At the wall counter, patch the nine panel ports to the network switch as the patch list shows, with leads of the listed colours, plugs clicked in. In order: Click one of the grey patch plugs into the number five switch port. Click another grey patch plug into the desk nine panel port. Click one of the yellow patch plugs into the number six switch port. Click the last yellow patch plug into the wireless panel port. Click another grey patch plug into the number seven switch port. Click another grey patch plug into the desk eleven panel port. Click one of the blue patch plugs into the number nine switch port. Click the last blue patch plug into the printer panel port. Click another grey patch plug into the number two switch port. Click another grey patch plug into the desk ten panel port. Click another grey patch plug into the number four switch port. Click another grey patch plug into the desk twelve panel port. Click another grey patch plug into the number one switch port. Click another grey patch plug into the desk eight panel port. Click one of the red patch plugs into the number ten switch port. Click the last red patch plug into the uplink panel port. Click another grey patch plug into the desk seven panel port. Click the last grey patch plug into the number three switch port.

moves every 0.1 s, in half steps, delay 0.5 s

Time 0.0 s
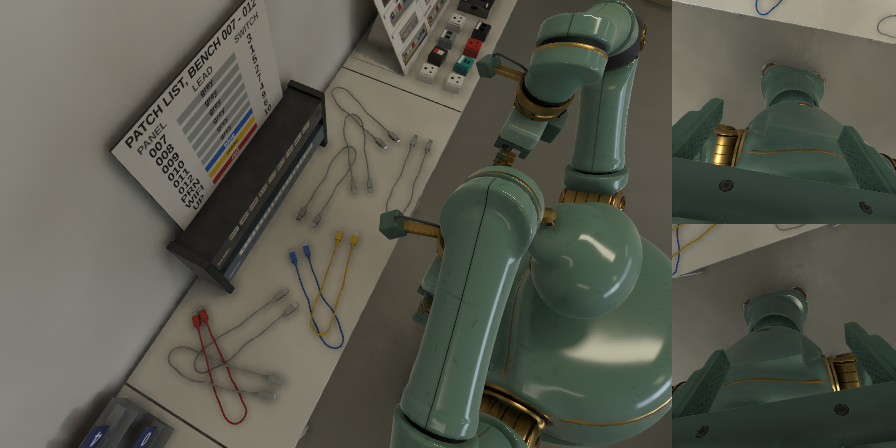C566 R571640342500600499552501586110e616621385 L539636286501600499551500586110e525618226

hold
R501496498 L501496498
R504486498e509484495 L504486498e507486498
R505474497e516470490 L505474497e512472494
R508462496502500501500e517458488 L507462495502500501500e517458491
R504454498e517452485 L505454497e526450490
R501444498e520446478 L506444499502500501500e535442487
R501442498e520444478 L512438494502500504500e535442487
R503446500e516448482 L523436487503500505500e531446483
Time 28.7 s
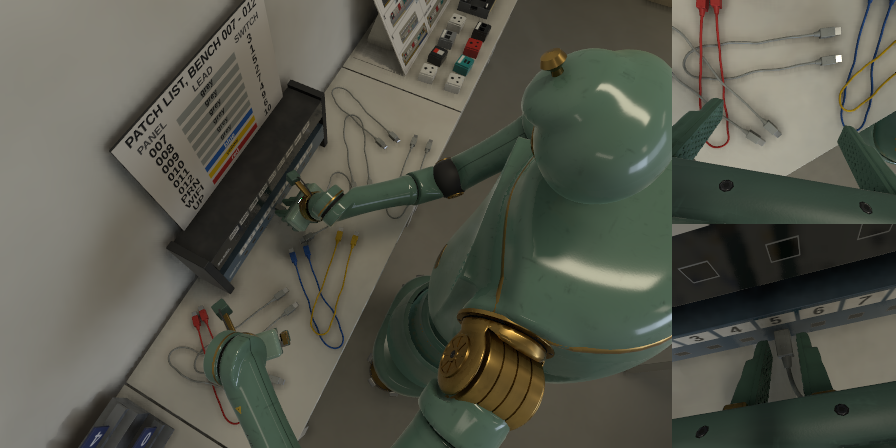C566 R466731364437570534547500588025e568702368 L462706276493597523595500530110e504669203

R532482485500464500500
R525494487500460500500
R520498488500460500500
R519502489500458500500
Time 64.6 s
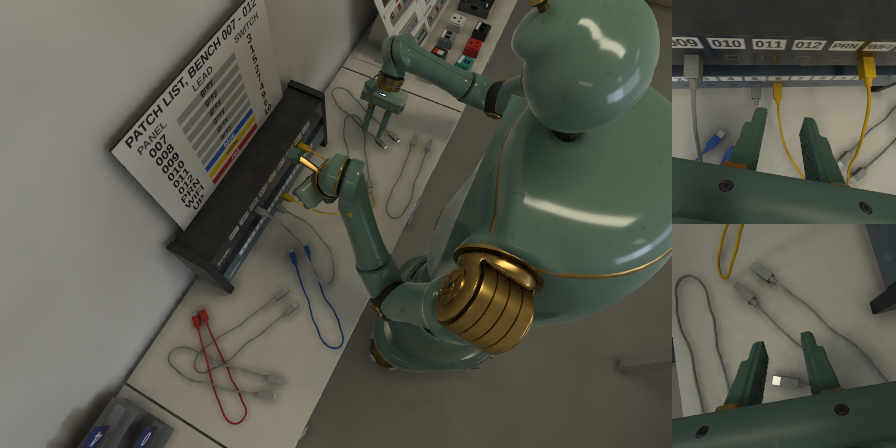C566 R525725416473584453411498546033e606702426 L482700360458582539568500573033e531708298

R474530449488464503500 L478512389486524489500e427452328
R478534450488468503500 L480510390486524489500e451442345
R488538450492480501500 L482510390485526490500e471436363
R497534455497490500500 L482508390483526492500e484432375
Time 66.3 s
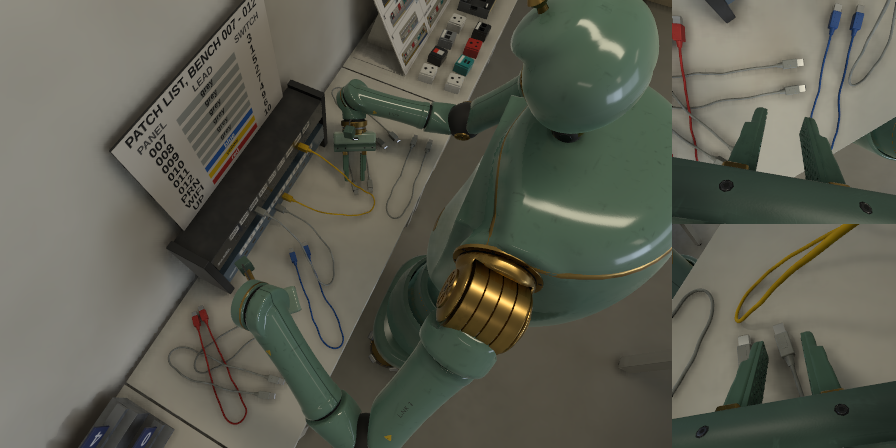C566 R514742391500571429400497496033e583705411 L469707295493597523596500529033e515687233

hold
R500498500500500500467 L501498498
hold
hold
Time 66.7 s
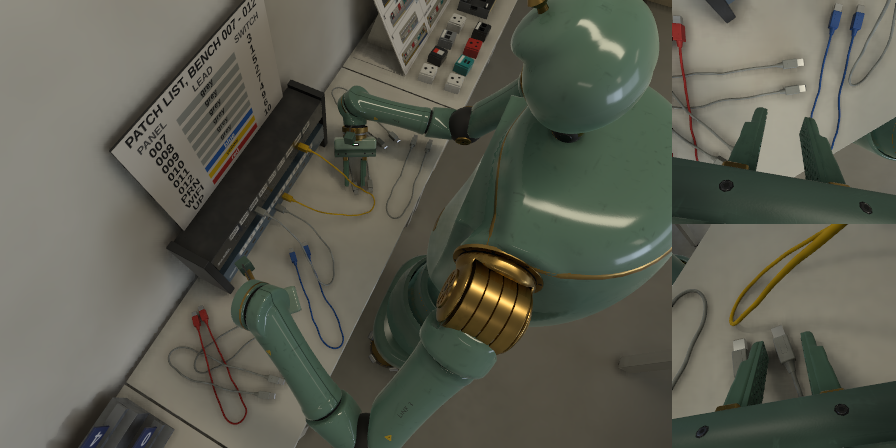C566 R514746389499571429400497498033e584706408 L469707295493597523596500529033e515687233

hold
hold
hold
Re504498508
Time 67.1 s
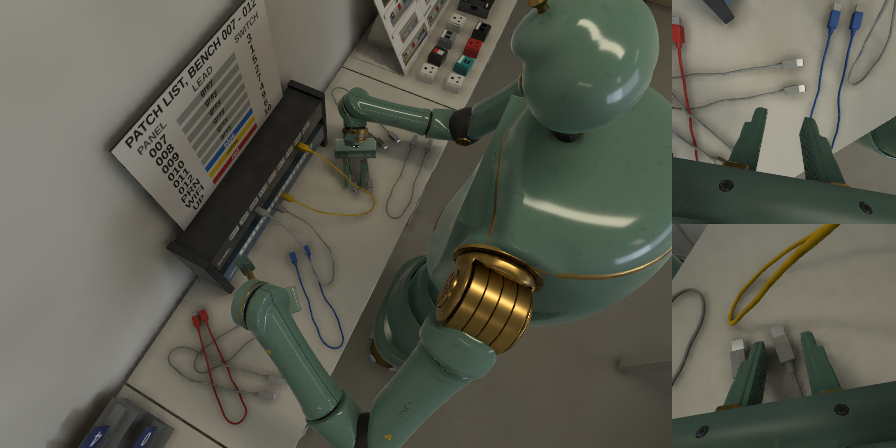C566 R514746388499571429400497498021e584706408 L469707295493597523596500529033e515687233

Re507492526
Re511486541
Re510484546
R499494514e508480552
R498482542500502500500e502476552
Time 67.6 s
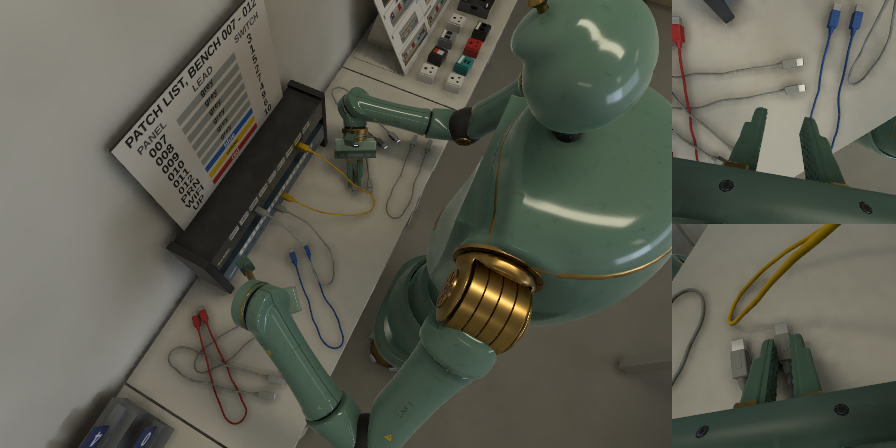C566 R514746388499571429400497498014e584706408 L469707295493597523596500529033e515687233

R496464550499510502500e508478545
R495442532499520502500e522488533
R491430508500530500500
R487430494500536497500
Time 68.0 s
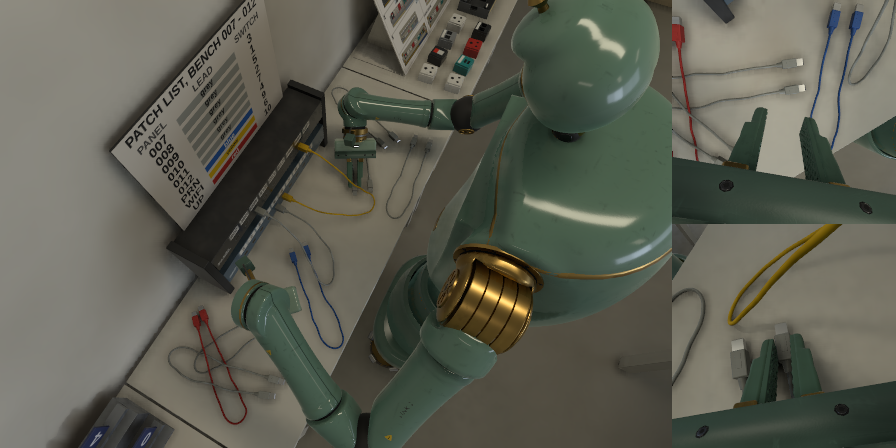C566 R514746389499571429400497498014e585704415 L469707295493597523596500529033e515687233

R481434488498538499500
R481436485498538499500
R481436485498538499500e516504500
R481436485498538499500e511504496
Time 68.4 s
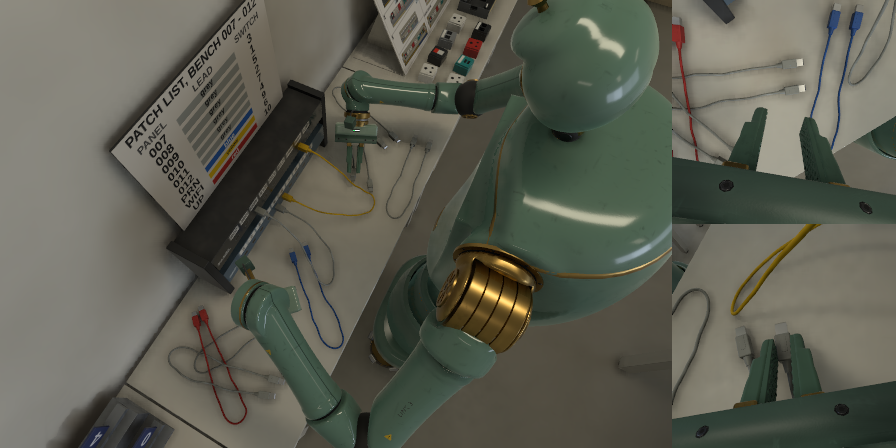C566 R513737396492571430400496508014e588700424 L469707295493597523596500529033e515687233

R480438484497538500500
R480442484500538500500
R481450485500538500500 L500500500
R480464487500538500500
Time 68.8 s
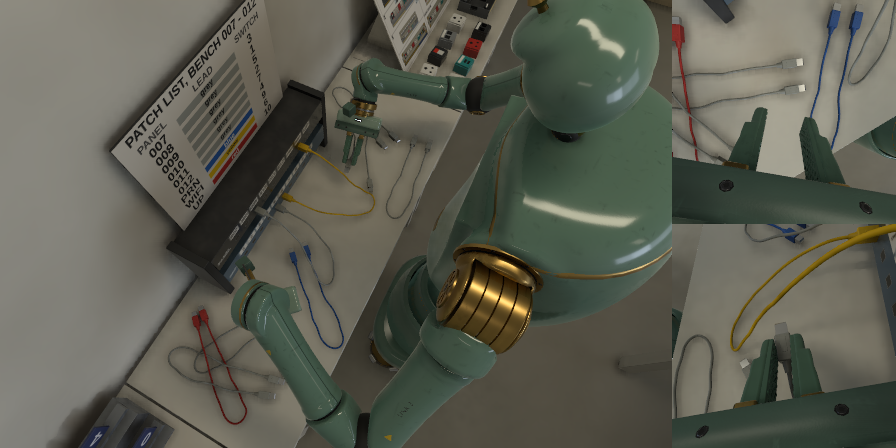C566 R509724394474571435406497535014e593700427 L469707295493597523596500529033e515687233

R480476487500538500500e494514475
R480480484500538500500
R480482484500538500500
R480484484498540499500
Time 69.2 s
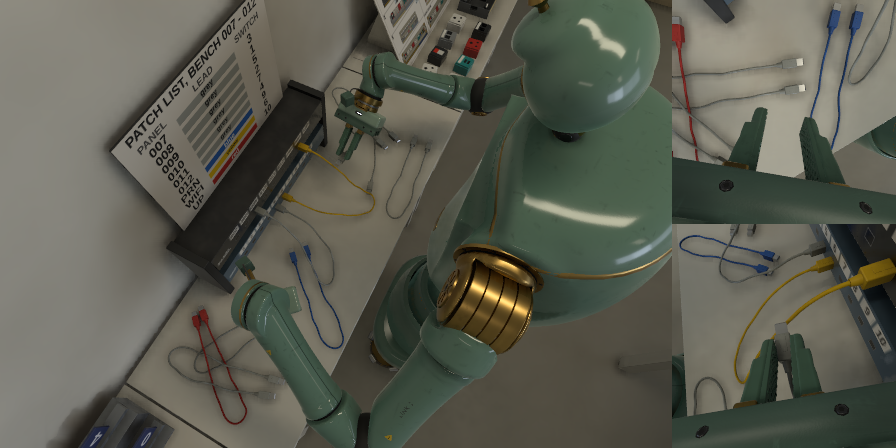C566 R505711391457571444419498559014e594700426 L469707295493597523596500529033e515687233

R481488485498540499500
R481490485500538500500e483518451
R480492484500538500500
R478494486500538500500
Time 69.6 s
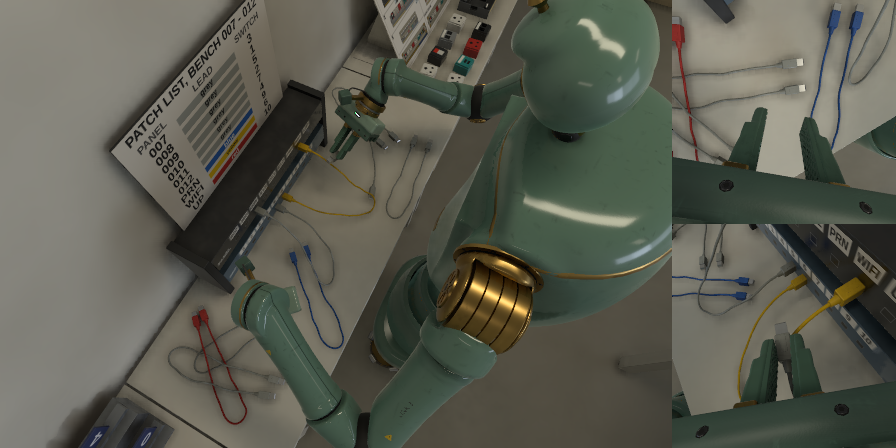C566 R501706388444571458438498579014e593702423 L469707295493597523596500529033e515687233

R478496486500538500500
R481496485500538500500
R481498485500540500500
R480498484500540500500
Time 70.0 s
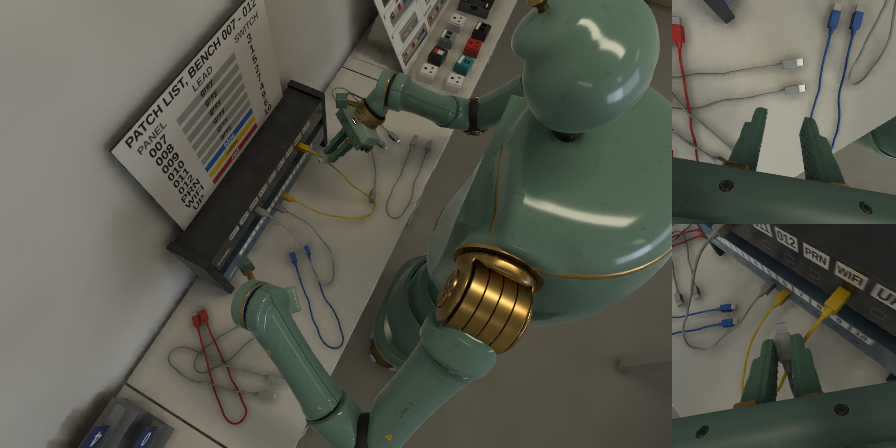C566 R496704385434571474462499593014e590705415 L469707295493597523596500529033e515687233

R480502484500538500500
R481508485500538500500
R481518485500538500500
R480528484500538500500
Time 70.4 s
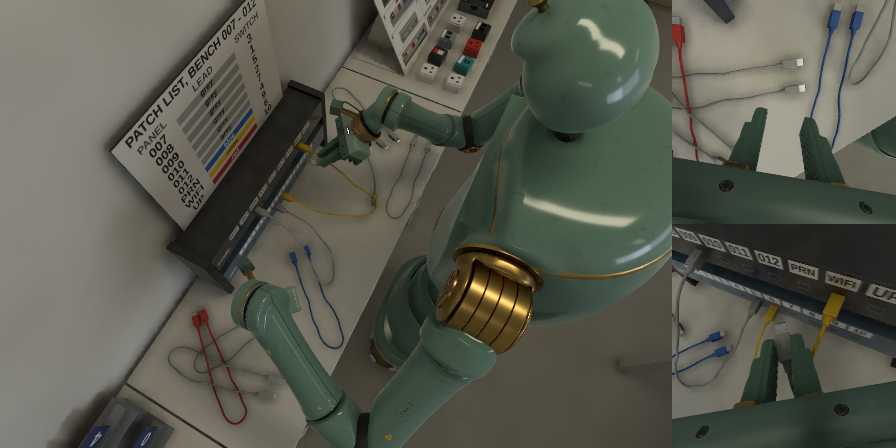C566 R492703382430571493489500599014e585708403 L469707295493597523596500529033e515687233

R480540484502538501500e484494478
R481556485500538503500e485494493
R483570489499530502500e489496504
R489580494500516500500e500500516
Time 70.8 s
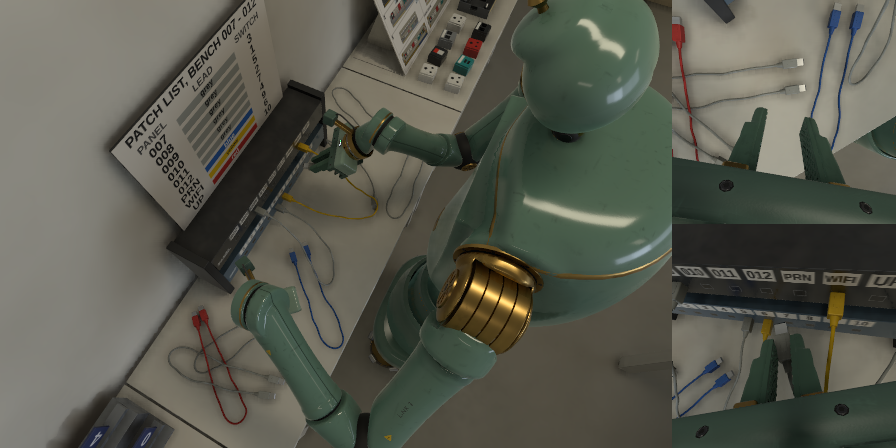C566 R487705379431571512517500598014e581708391 L469707295493597523596500529033e515687233

R490578503500504500500
R484568510
R483548512
R489522507
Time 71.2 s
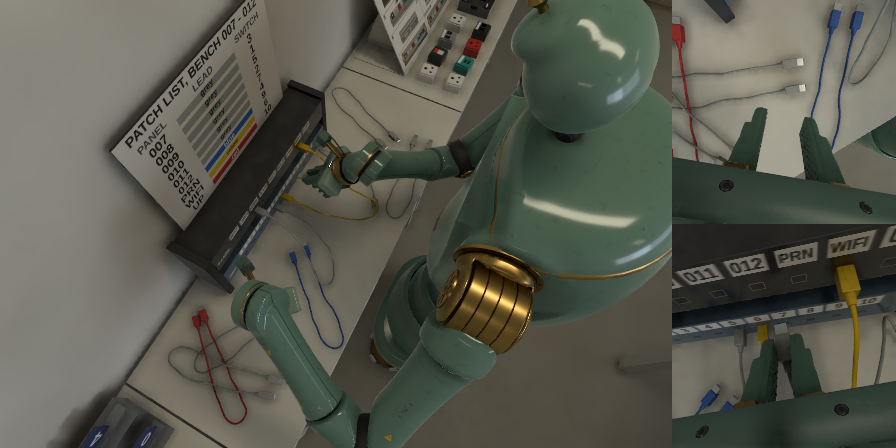C566 R483715376436571531543500590014e578707385 L469707295493597523596500529033e515687233

hold
hold
hold
hold
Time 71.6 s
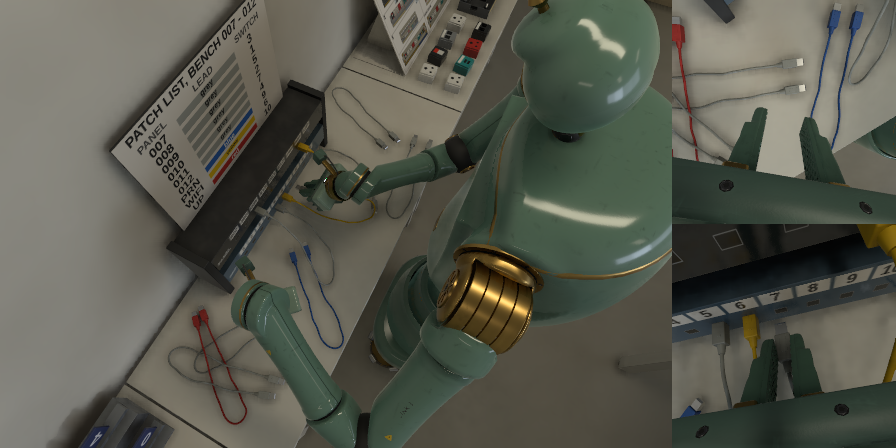C566 R480729377438570534547500588014e577707388 L469707295493597523596500529033e515687233

hold
R499500502
R493500505
R489500507
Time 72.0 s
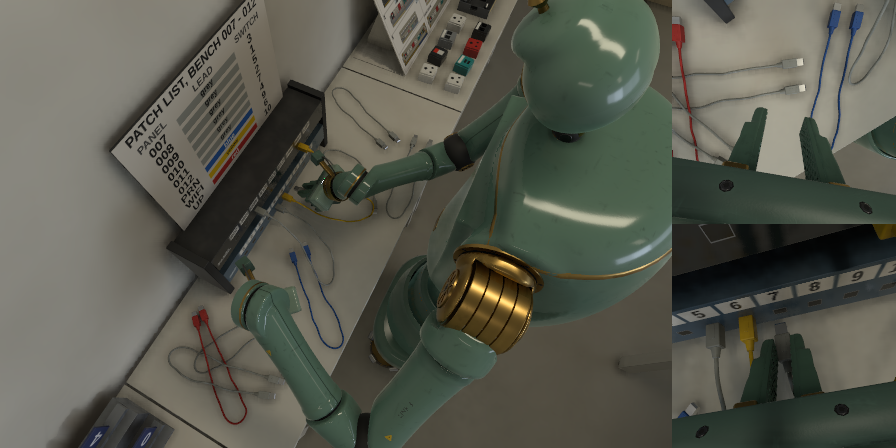C566 R479731377437570533547500588014e577707389 L469707295493597523596500529033e515687233

R491500505
R491500505
R491498505
R489498507
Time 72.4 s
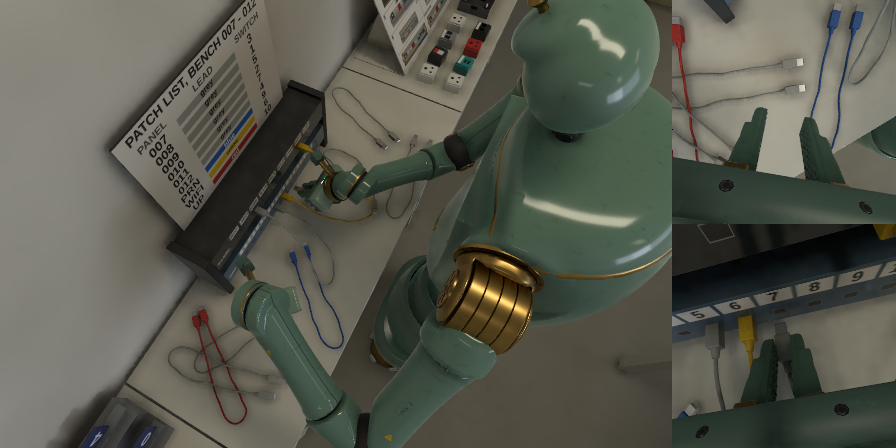C566 R479731377437571533547500588014e577707389 L469707295493597523596500529033e515687233

R491498505
R491500505
R488500506
R487500507
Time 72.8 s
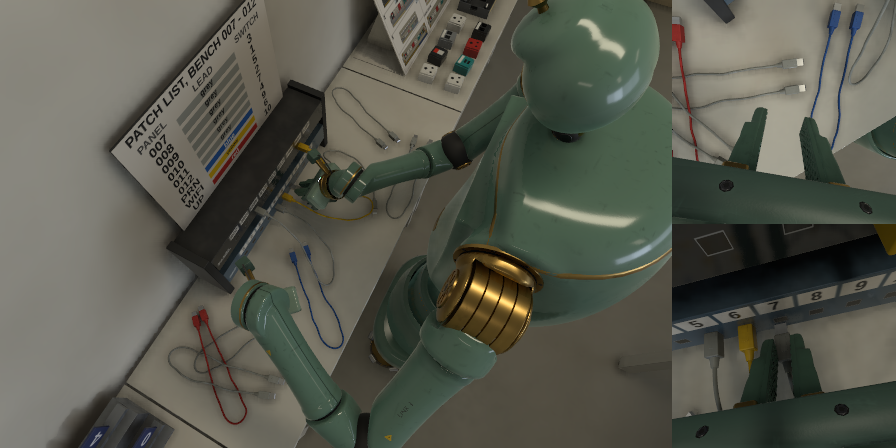C566 R477731379437571533547500588014e575706390 L469707295493597523596500529033e515687233

R487502507
R484502508
R483502509
hold
